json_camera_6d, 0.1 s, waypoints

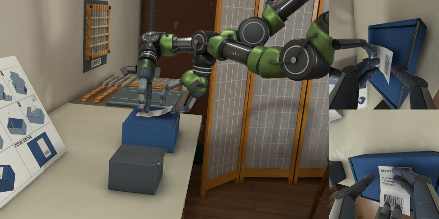R -71 -8 1283, -10 99 -10, 8 11 99, 36, tips 0 -27 145, 12 25 146, -12 26 147. L 11 -13 1290, -74 63 24, 66 74 10, 19, tips 0 19 146, 12 -17 146, -12 -17 147. Base. Camera 1209, 6 -97 -24
{"right": {"position": [-0.071, -0.008, 1.283], "rotation": [-0.992, -0.087, 0.086, 0.077, 0.106, 0.991], "gripper": 0.036, "thumb": [0.000, -0.027, 0.145], "index": [0.012, 0.025, 0.146], "middle": [-0.012, 0.026, 0.147]}, "left": {"position": [0.011, -0.013, 1.290], "rotation": [0.122, -0.232, 0.965, 0.661, 0.744, 0.095], "gripper": 0.019, "thumb": [0.000, 0.019, 0.146], "index": [0.012, -0.017, 0.146], "middle": [-0.012, -0.017, 0.147]}, "base": [0.000, 0.000, 0.000]}

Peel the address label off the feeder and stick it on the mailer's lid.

{"right": {"position": [-0.071, -0.002, 1.284], "rotation": [-0.993, -0.082, 0.087, 0.078, 0.110, 0.991], "gripper": 0.045, "thumb": [0.000, -0.027, 0.145], "index": [0.012, 0.038, 0.149], "middle": [-0.012, 0.033, 0.148]}, "left": {"position": [0.010, -0.013, 1.291], "rotation": [0.122, -0.231, 0.965, 0.662, 0.744, 0.094], "gripper": 0.018, "thumb": [0.000, 0.018, 0.145], "index": [0.012, -0.016, 0.146], "middle": [-0.012, -0.017, 0.147]}, "base": [-0.001, 0.000, 0.000]}
